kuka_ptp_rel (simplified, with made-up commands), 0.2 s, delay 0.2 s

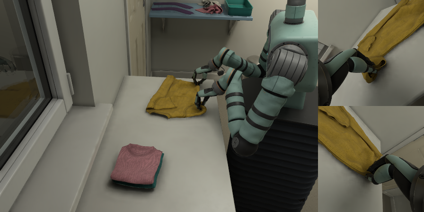R joints 8 16 -30 133 23 -107 68, 389 -129 817, 11 0 -99, 99 2 11, 0, tips 13 36 102, 17 48 105, 3 48 104. L joints 18 18 -54 134 30 -139 116, 334 77 820, 10 2 -99, -98 -20 -10, 0, tips 12 -34 106, 18 -43 106, 2 -41 105. Torso joints 231. Base. Camera 200 1105 1542, 25 -78 -58, -95 -32 1

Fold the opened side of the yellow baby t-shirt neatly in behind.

R: PTP_REL {A1 0.40, A2 0.19, A3 0.07, A4 0.08, A5 0.65, A6 -0.60, A7 0.43}
L: PTP_REL {A1 -0.06, A2 -0.86, A3 1.01, A4 0.56, A5 1.06, A6 -1.22, A7 -0.86}
L: GRIP(0.3)
SET_torso({t1 1.3})
